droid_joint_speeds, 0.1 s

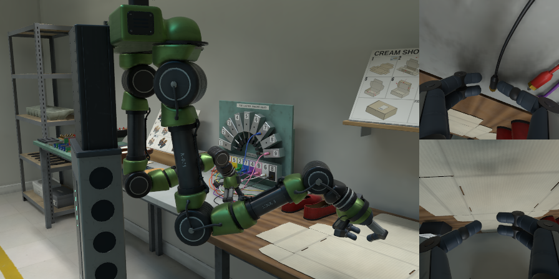R joints 35 0 121 0 -69 -132, 516 -440 124, 55 20 -81, -35 94 0, 23, tips 0 -20 130, 12 20 130, -12 20 130. L joints -1 -10 118 -7 -74 -138, 458 181 11, 4 -33 -94, 83 54 -15, 23, tips 0 21 130, 12 -19 130, -12 -19 131. Torso joints 597. Base. Camera -255 -1171 564, 40 90 -17, 92 -40 -1

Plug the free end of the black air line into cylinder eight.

[0.00, 0.00, 0.00, 0.00, 0.00, 0.00, 0.82, 0.000, 0.000, 0.000, 0.000, 0.000, 0.000, 0.000, 0.000, 0.000, -0.09, -0.12, 0.08, -0.05, 0.03, 0.09, 0.81, 0.000, 0.000, 0.000, 0.000, 0.000, 0.000, 0.000, 0.000, 0.000, 0.000, 0.000, 0.000, 0.00]
